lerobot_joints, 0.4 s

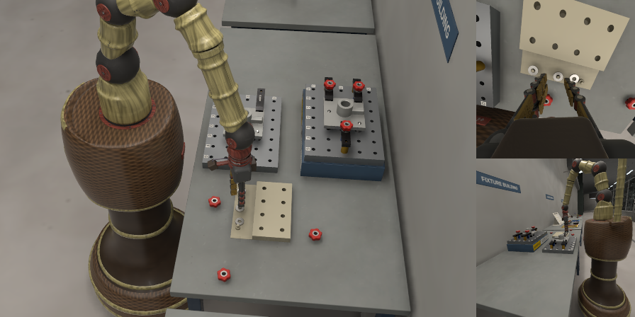R joints 30 12 41 105 2 22 -48, 412 -218 69, -1 2 -100, 28 -96 -2, 39. Torso joints 269. Base. Camera 494 -1280 1427, -5 67 -74, 100 8 0
{"j1.pos": 30.3, "j2.pos": 12.4, "j3.pos": 41.1, "j4.pos": 105.4, "j5.pos": 2.1, "j6.pos": 21.9, "j7.pos": -48.4, "grip.pos": 29, "t1.pos": 269.3, "forward.pos": 0.0, "left.pos": 0.0, "turn_left.pos": 0.0}

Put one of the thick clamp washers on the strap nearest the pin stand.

{"j1.pos": 30.8, "j2.pos": 13.4, "j3.pos": 41.6, "j4.pos": 104.6, "j5.pos": 0.9, "j6.pos": 20.4, "j7.pos": -46.5, "grip.pos": 29, "t1.pos": 269.3, "forward.pos": 0.1, "left.pos": -0.2, "turn_left.pos": 0.0}
